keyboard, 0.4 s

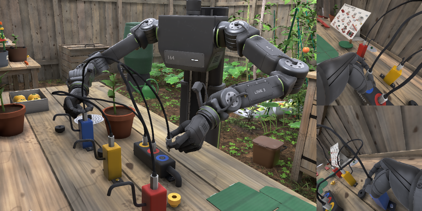R -210 281 773, 68 42 -59, -65 0 -76, 0, tips 16 31 89, 16 45 90, 6 37 55, -8 36 48, -19 35 43. L 24 303 626, -87 49 3, 1 -6 100, 3, tips 14 -28 90, 15 -49 91, 6 -37 53, -9 -36 47, -18 -35 43. Base. Camera 391, 1 31 95, 100 -2 0

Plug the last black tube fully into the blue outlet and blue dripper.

R> a19 r13 w15 z18 thumb -1 -14 3 index -2 13 2 middle -1 -1 4 ring 0 -1 3 little 0 -1 4 L> a10 f7 w8 x3
